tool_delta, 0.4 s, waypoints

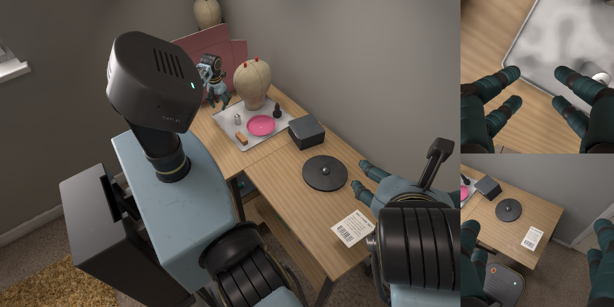R 215 405 228, 38 67 63, 85 1 -52, 112, tips 19 -66 131, 19 66 131, -19 66 131, -19 -66 131. L -170 842 1000, -1 100 0, 90 1 -44, 34, tips 19 25 131, 19 -25 131, -19 -25 131, -19 25 131. Base. Camera 934, -11 77 63, 99 14 0

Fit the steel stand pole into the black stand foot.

R500500499 L463497492500501591499t500500500i500500500m500500500r500500500 B500500500
